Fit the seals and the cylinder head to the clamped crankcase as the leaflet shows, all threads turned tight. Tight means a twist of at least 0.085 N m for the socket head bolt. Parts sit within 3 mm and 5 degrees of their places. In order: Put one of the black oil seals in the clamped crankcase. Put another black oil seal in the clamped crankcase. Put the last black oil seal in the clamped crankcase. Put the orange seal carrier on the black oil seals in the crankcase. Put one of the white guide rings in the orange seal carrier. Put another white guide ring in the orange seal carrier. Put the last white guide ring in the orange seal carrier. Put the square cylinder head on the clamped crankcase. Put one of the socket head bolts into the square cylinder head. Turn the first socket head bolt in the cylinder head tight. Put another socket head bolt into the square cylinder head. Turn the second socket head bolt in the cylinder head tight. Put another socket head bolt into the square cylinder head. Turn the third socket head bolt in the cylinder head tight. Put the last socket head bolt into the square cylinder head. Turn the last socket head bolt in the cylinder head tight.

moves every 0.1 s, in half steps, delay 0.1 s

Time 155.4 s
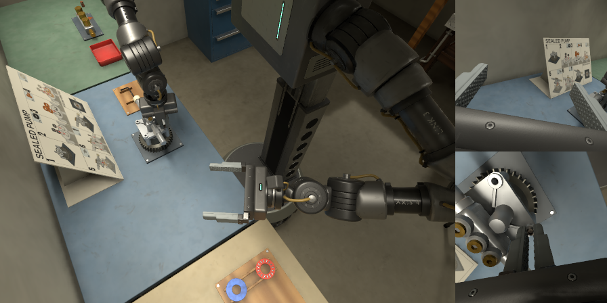C558 R448691397500600500599500513008e423598447 L490641315401507508508505600111e618615299

R500502500500506500500
hold
hold
R500502500500526500500e502480490
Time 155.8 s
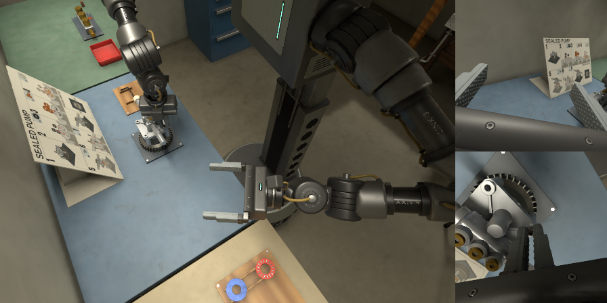C558 R448691397500600500600500507008e423599447 L490641315401507508508505600111e618615299

R500502500500552500500
R498502501500552500500
R500502500499536498500
R500502500500518500500
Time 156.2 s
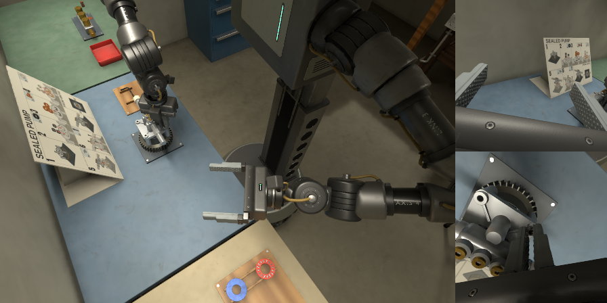C558 R448691397500600500598500478008e423597447 L490641315401507508508505600111e618615298

R501502502500508500500
hold
hold
hold
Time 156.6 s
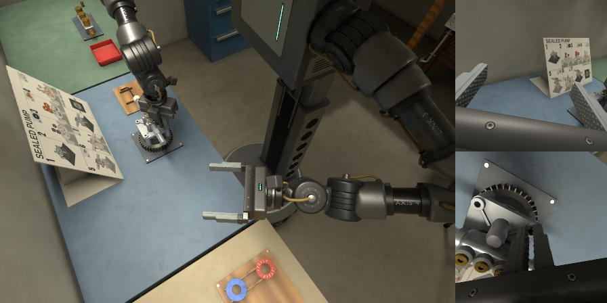C558 R448691397500600500596500473008e423598447 L490642315401507508508505600111e618615298

R501502502500500500510
R501502502500500500504e502494495
hold
hold
R500492500500498500500
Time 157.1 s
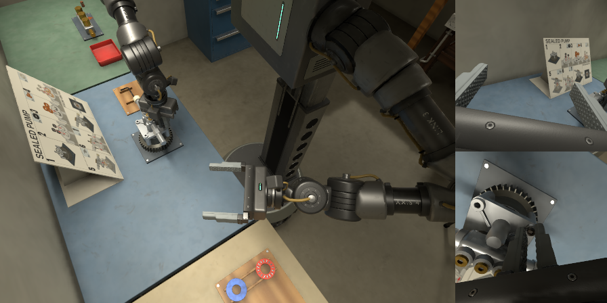C558 R448691397500600500596500473012e424597447 L490641315401507508508505600111e618615299

R498476501500496500500
R493460514500482500510
R483448537500460500500
R470452563500438500500
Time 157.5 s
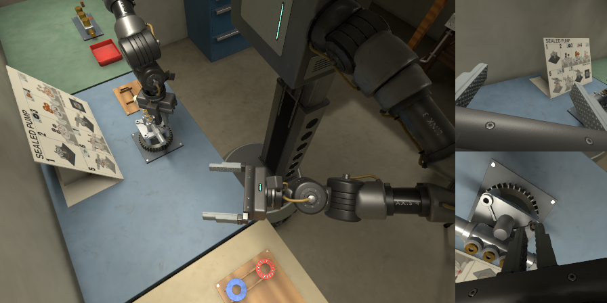C558 R447686399500600500598500481012e423594448 L490642315401507508508505600111e618615298

R458468585500422500500
R453488600502416499500
R450502603502414499500e471478601
R450508602500414500500e478484603
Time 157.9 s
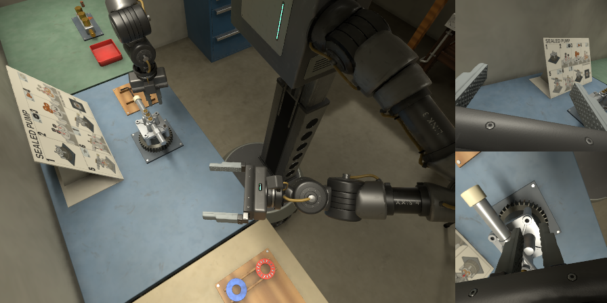C558 R437680419500600500591500542022e415585469 L490641315401507508508505600111e618615299

R451510601500414500500e483490605
R453510600500414500500e490494604
R453512600500416500500
R454518597500418500500
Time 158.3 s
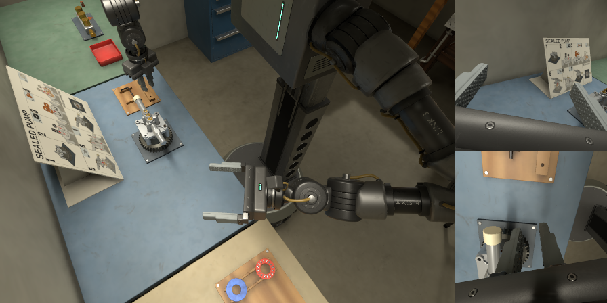C558 R427683440500600500551500586022e413583491 L490641315401507508508505600111e618615299

R455528595500420500500
R461542582500428500500
R471558564501440502500
R477570544501452502500e506552534 Le502500499
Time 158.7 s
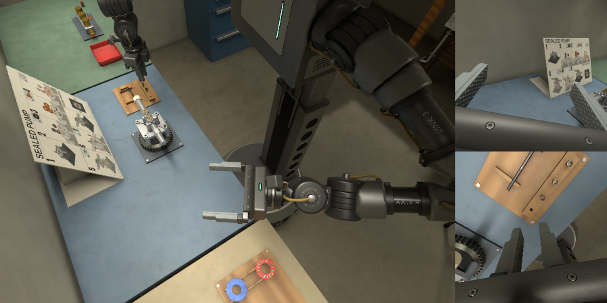C558 R419691457500600500503500600022e414588507 L490641315401507508508505600111e618615299

R486574528500466500500e504558516
R493566514500480500500e502548506
R498552505500490500500
R501532502501494502500
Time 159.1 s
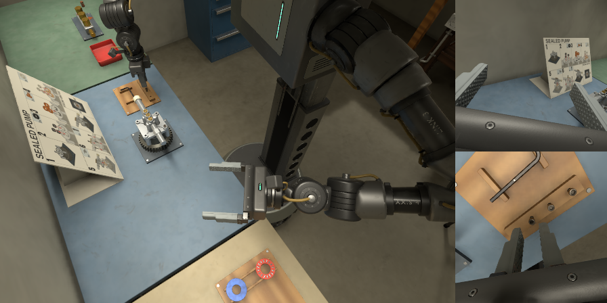C558 R417704461501600500486500599022e414598509 L490642315401507508508505600111e618616299

R500512500
R500502500
hold
hold
R498508501
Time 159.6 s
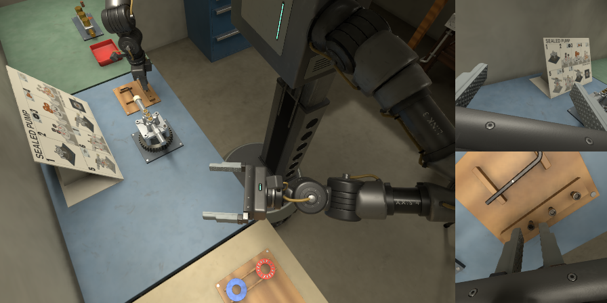C558 R417706461500600500484500599022e414599509 L490641315401507508508505600111e618616299

R498516501
R500520500
R500518500
R500510500
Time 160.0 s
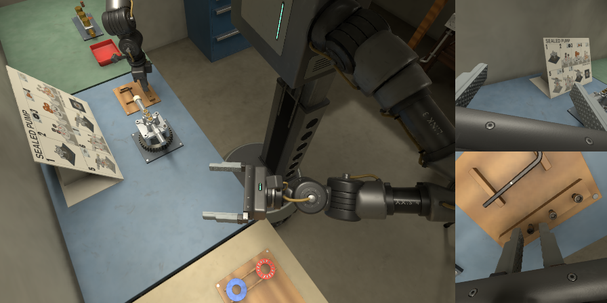C558 R417709461500600500484500599022e415602508 L490641315401507508508505600111e618616299

R500504500500500500478
hold
hold
hold
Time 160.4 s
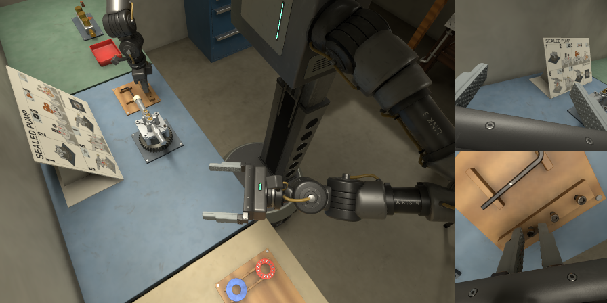C558 R417710461500600500484500599013e415602508 L490641315401507508508505600111e618616299

R500496500
R500484500
R499468498
R501448491500496500500
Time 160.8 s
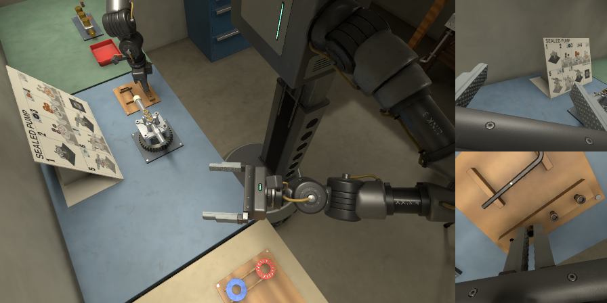C558 R417709461500600500484500599009e415601508 L490641315401507508508505600111e618616299

R504430483500488500500
R504412472500480500500
R502400464499470498500e497426482
R503398455500454500500
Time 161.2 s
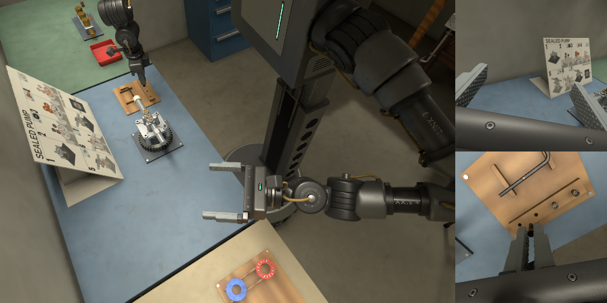C558 R418693456500600500474500597009e414589507 L490641315401507508508505600111e618616299

R506404448502438499500
R507422439502422499500
R507440434500412500500
R505462435500406500500
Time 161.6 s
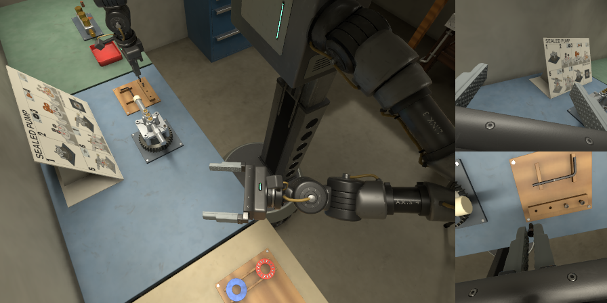C558 R419675445500600500433500574009e414576497 L490641315401507508508505600111e618616299

R506476437500406500500e503472436
R506484437499406498500e506474437
R507486439499406498500
R507486439500406500500
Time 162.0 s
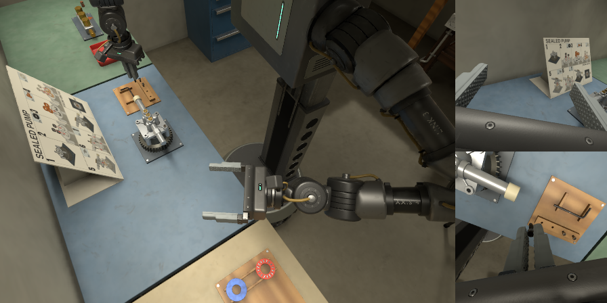C558 R420670434500600500403500525009e414572487 L490641315401507508508505600111e618616299

R506486437498404501500
R507490439498406501500
R505492439498406501500
R507496439500404500500e520482433
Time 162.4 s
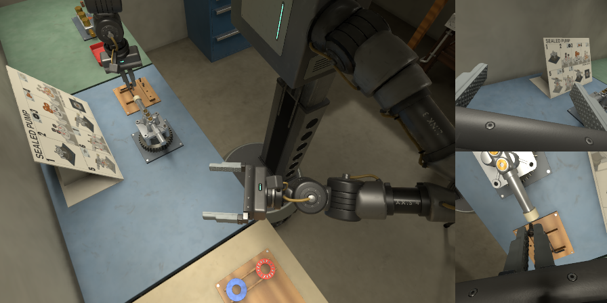C558 R421668421500600500409500459009e417569475 L490641315401507508508505600111e618616299

R507504439500404500500e521486432
R506522443500406500500e520504433
R505542450500412500500e516520439
R501560462498428501500e510536448
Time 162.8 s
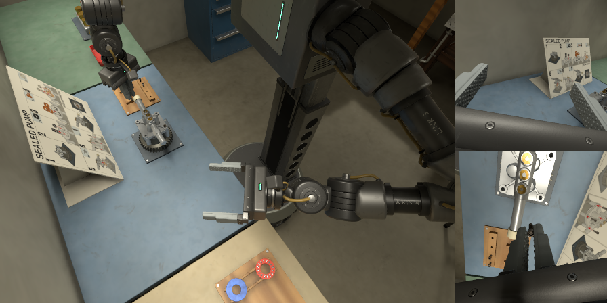C558 R422669409500600500454500411009e421567461 L490641315401507508508505600111e618616299

R501570476498448501500e507540460
R501562491500470500500e502540475
R501544497500486500500e499534487
R500524500e498518496
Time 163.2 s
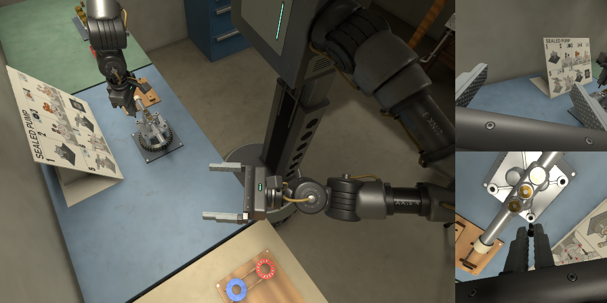C558 R423682403500600501492501400009e422575452 L490642315401507508508505600111e618616299

hold
hold
hold
hold
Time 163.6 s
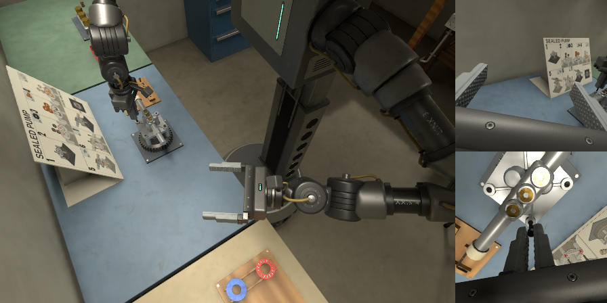C558 R423685403500600500494500400009e422577452 L490641315401507508508505600111e618616299

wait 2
R503502501
R503506501
R503510501
R500512500
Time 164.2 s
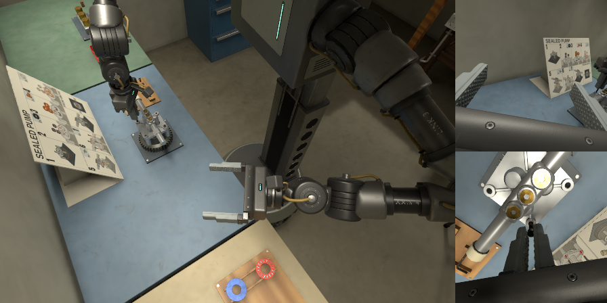C558 R423686403500600500494500400009e422578451 L490641315401507508508505600111e618616299

R500512500
R500512500
R500512500
R500512500
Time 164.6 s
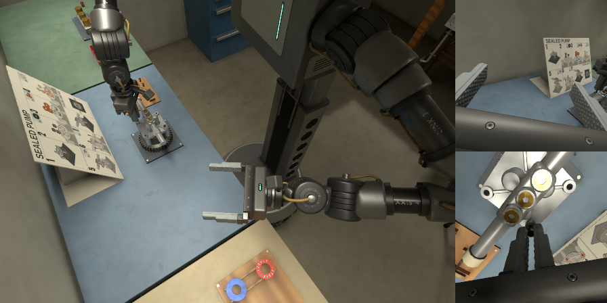C558 R423688403500600500493500400009e422579451 L490641315401507508508505600111e618616299

R499510503
R499510503
hold
hold
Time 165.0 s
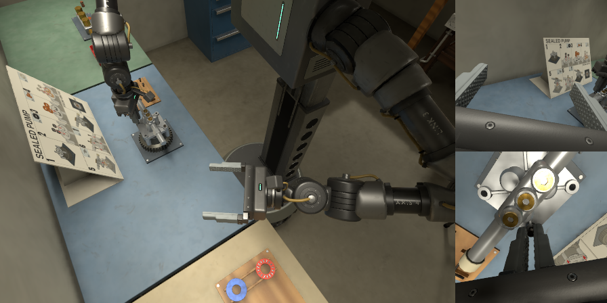C558 R423690403500600500494500400009e422581451 L490641315401507508508505600111e618616299

R500500500
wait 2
R500500500500548500500
R500500500500598500500
R500500500500622500500
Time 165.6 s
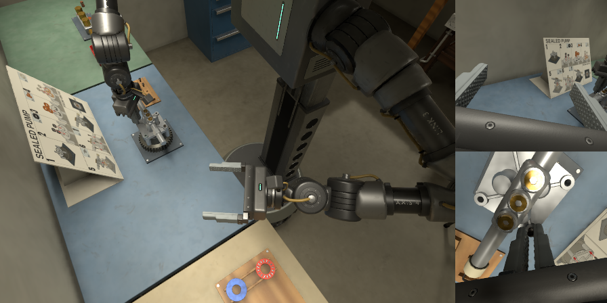C558 R423690403500600500462500407009e421583452 L490642315401507508508505600111e618616299

R500500500500624500500
R500500500500624500500
R500500500500624500500
R500500500500624500500
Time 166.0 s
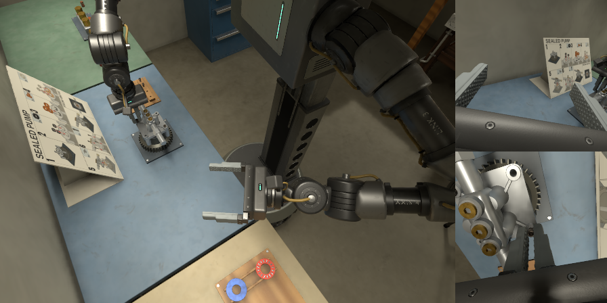C558 R423690403500600500405500470009e419590455 L490641315401507508508505600111e618616299

R500500500500624500500e497524514
R501500502500624500500
R501500502500624500500
R501500502500624500500
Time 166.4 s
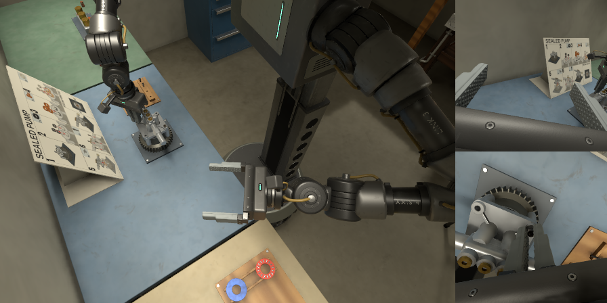C558 R423690403500600500416500554009e419596458 L490642315401507508508505600111e618616299

R501500502500622500500e499506503
R501500502500624500500
R501500502500624500500e499500498
R501500502502624499500e501500502
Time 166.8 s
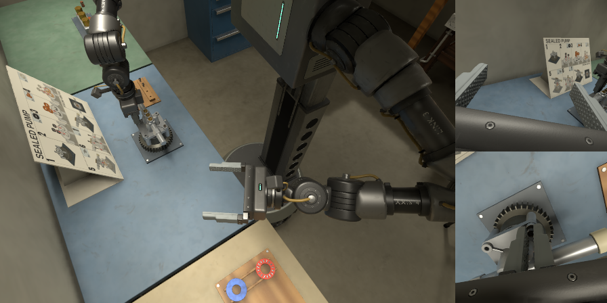C558 R423690403500600500488500599009e418597459 L490642315401507508508505600111e618616299

R501500502502624499500e501498497
R501500502502624499500e501502502
R501500502500624500500e499498498
R503500501500624500500e500502500
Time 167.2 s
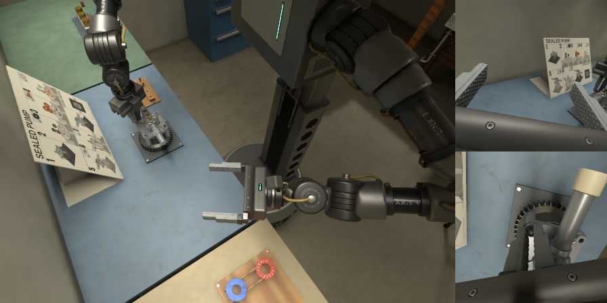C558 R423690403500600500560500580009e418597458 L490642315401507508508505600111e618616299

R503500501502624499500e501498493
R503500501502624499500e502502499
R503502501500624500500e500500496
R502502499500626500500e501504502
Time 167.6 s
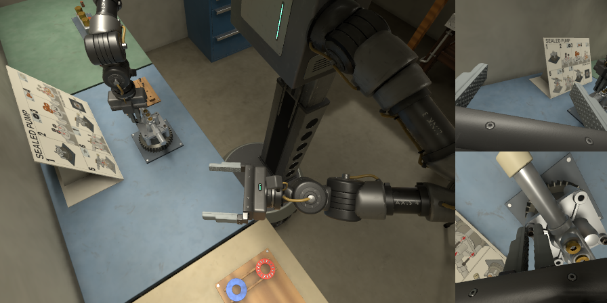C558 R423690403500600500600500494009e418597458 L490641315401507508508505600111e618615299

R502502499500624500500e501500497
R502502499499622498500e499506498
R500502500499616498500
R500502500500576500500
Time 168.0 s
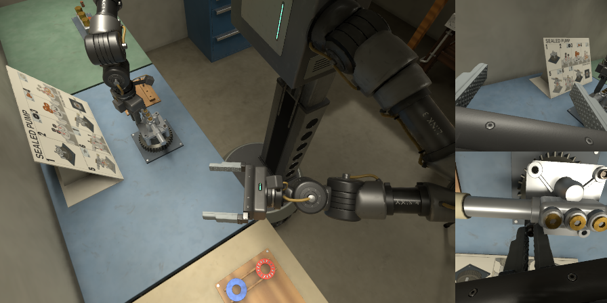C558 R423690403500600500561500421009e418599458 L490642315401507508508505600111e618616298

hold
R500500500500506500500
hold
hold
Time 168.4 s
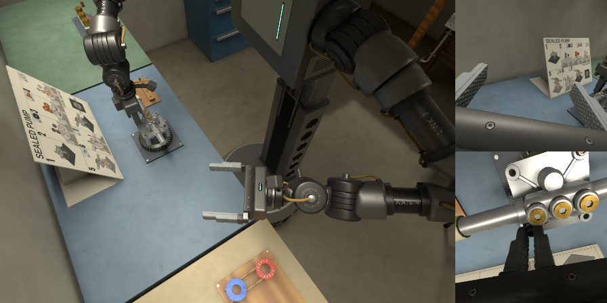C558 R423690403500600500549500413009e418600459 L490641315401507508508505600111e618615298

R500500500500500500510
R500500500500500500503
R500500500500474500500
R500500500500426500500e501480497
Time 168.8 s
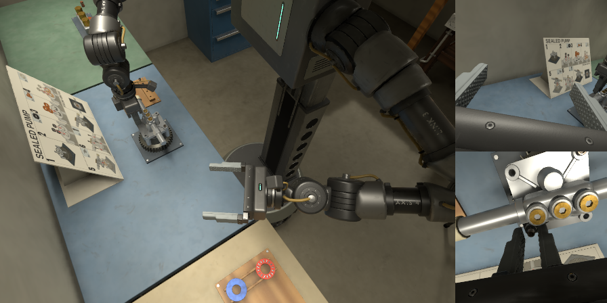C558 R423691403500600500554500416015e418599459 L490641315401507508508505600111e618615298

R502500499500388500500
R500500500500374500500
R500500500500374500500e502472488
R501500502500374500500
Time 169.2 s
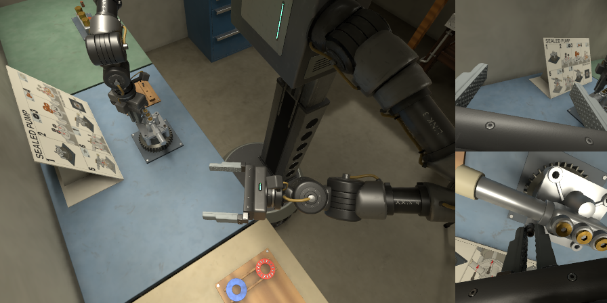C558 R423691403500600500599500483012e419594457 L490641315401507508508505600111e618616299

R501500502500372500500e503466488
R500500500500374500500
R500500500500374500500
R500500500500372500500e507472486
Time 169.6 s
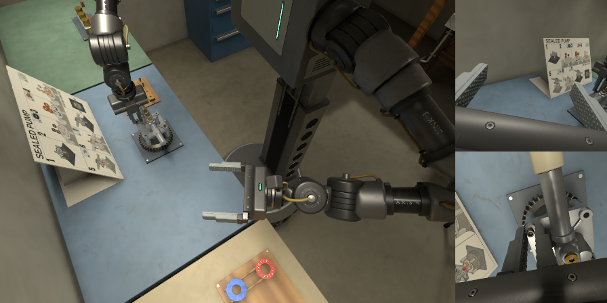C558 R423691403500600500575500566012e420588454 L490641315401507508508505600111e618616299

R501500502500372500500
R501498502500374500500
R500498500500374500500e505482491
R498500501500374500500e501498497
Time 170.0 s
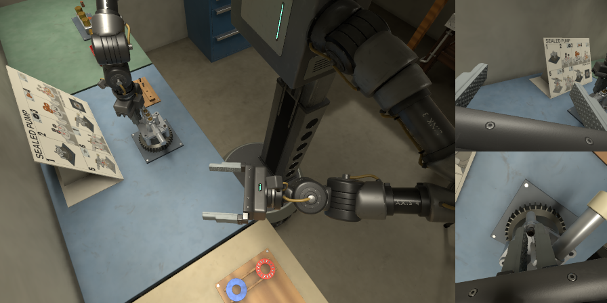C558 R423691403500600500495500600012e421583451 L490641315401507508508505600111e618615298

R498500501500374500500e496506506
R498500501500374500500
R500500500499374498500e499500503
R502500499500372500500e500504500
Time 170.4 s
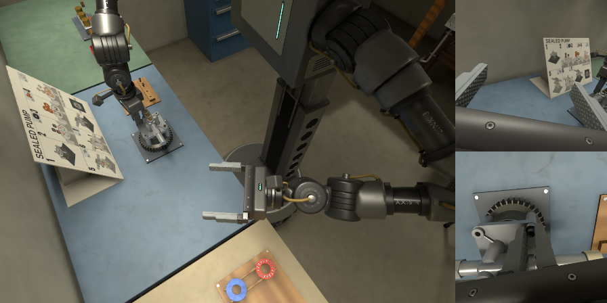C558 R423691403500600500419500558012e421583451 L490641315401507508508505600111e618616299

R501500502500374500500e500504500
R500500500500372500500e500498500
R500500500499374498500e500496500
R500500500499374498500e500500500
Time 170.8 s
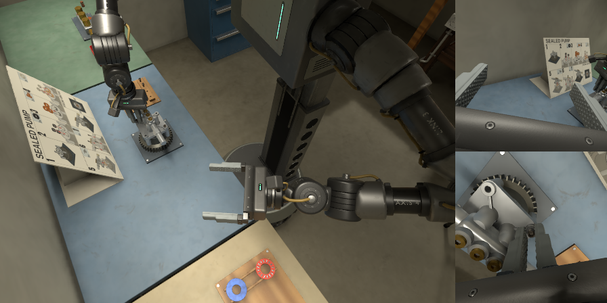C558 R423691403500600500404500474012e421583451 L490641315401507508508505600111e618615299

R500500500500372500500e500502500
R501502502500374500500e500500500
R500500500498372501500
R501500502500372500500
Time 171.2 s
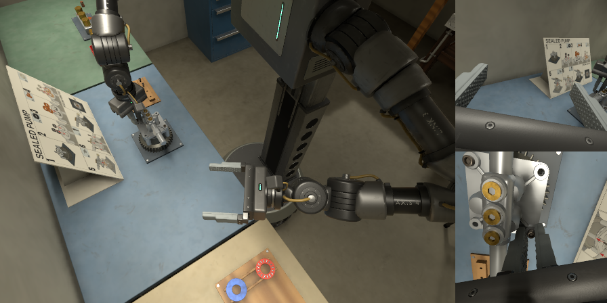C558 R423691403500600500460500408012e422583451 L490641315401507508508505600111e618615298

R500498500500400500488
R500498500500448500500
R500500500
hold
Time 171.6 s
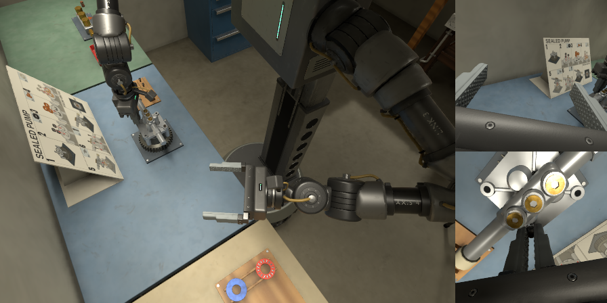C558 R423691403500600500506500400009e423579449 L490641315401507508508505600111e618615298

R500500500500528500500
R500500500500576500500
R500500500500612500500
R500500500500624500500
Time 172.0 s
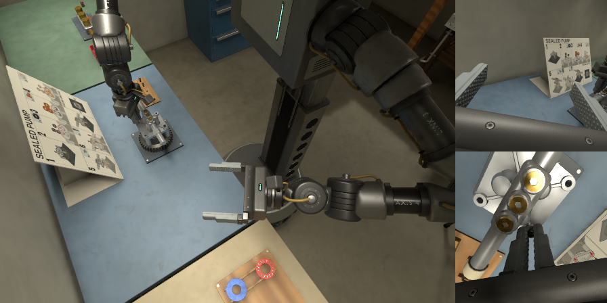C558 R423691403500600500461500408009e422583451 L490642315401507508508505600111e618615298

R500500500500626500500
R500500500500626500500
R500500500500626500500
R501500502500626500500
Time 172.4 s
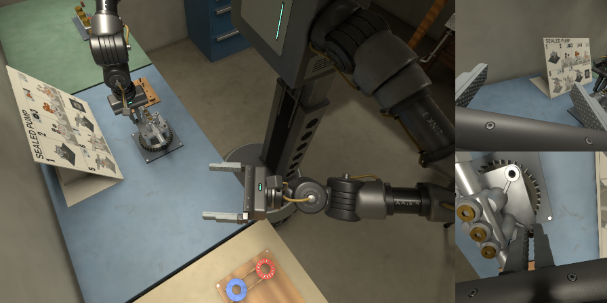C558 R423691403500600500404500472009e420589454 L490641315401507508508505600111e618615298

R501500502500628500500e495526515
R501500502500626500500
R501500502500626500500
R503500501500626500500
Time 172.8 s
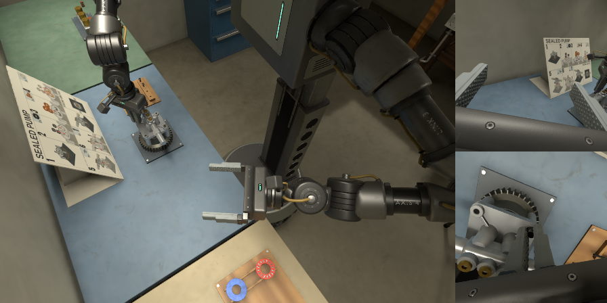C558 R423691403500600500418500557009e419595457 L490642315401507508508505600111e618615299

R503500501500626500500e499520507
R503500501500626500500e500502500
R503500501502626499500
R503500501502628499500e501500497
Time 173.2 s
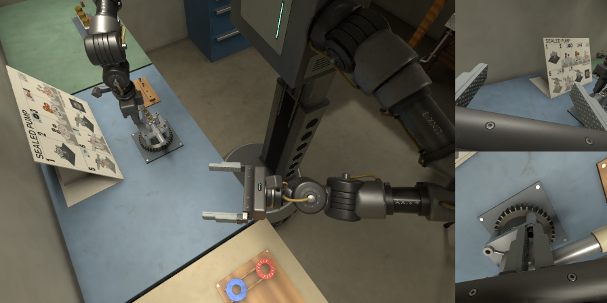C558 R423691403500600500494500600008e419598458 L490642315401507508508505600111e618616299

R503500501500626500500
R502500499500624500500e500496496
R502500499500626500500e501494497
R502500499500628500500e501494497
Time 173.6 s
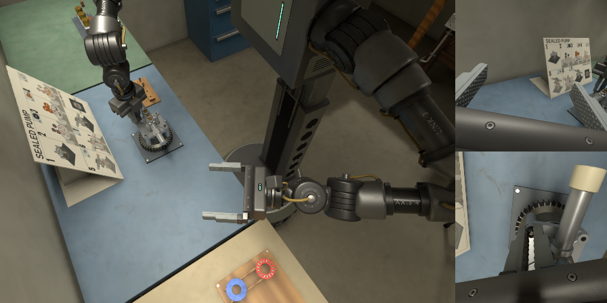C558 R423691403500600500574500568008e419598458 L490641315401507508508505600111e618615298

R502500499500628500500e501498502
R502498499499626498500e499502503
R502498499499628498500e499502503
R502498499500628500500e500502500
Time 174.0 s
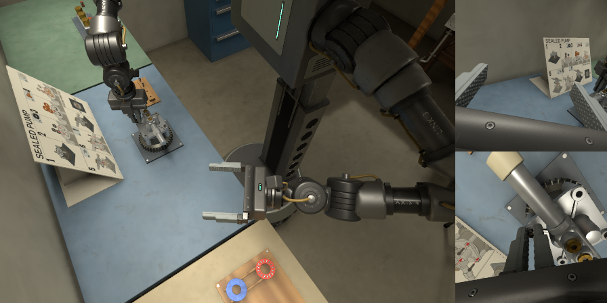C558 R423691403500600500599500484008e419598458 L490642315401507508508505600111e618615299

R502498499500626500500
R502498499500626500500
R500498500500600500500e500516504
R500498500500552500500
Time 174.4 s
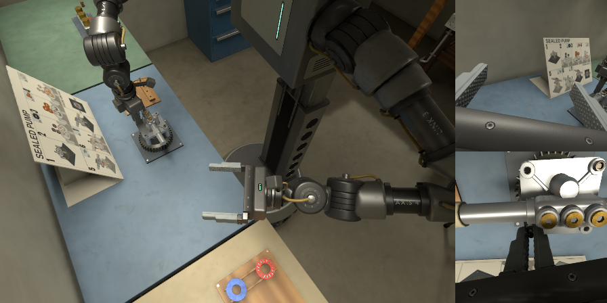C558 R423691403500600500555500416008e419601459 L490641315401507508508505600111e618615299

R500498500500516500500
hold
hold
R500498500500500500510
R500498500500500500504
